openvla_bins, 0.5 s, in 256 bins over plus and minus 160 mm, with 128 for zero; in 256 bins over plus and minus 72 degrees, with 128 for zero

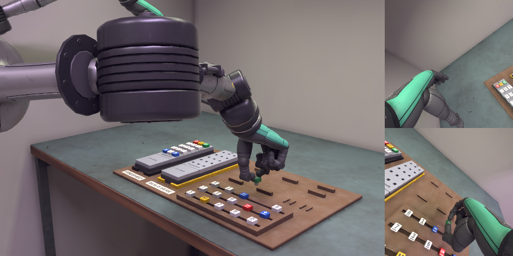R 127 104 849, 0 96 27, 74 -18 65, 2, tips 18 34 106, 19 58 108, 7 44 65, -10 41 58, -21 40 53. L -107 -217 1173, 1 96 26, -71 19 -67, 96, tips 15 12 123, 21 -106 124, 4 -106 125, -13 -107 122, -28 -104 102. Base. Camera 378, -1 -96 -26

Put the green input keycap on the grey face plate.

117 105 212 128 128 128 0 128 128 128 128 128 128 128 128 128 128 128 128 128 128 128 128 128 128 128 128 128 255 128 128 128 128 128 128 128 128 128 128 128 128 128 128 128 128 128 128
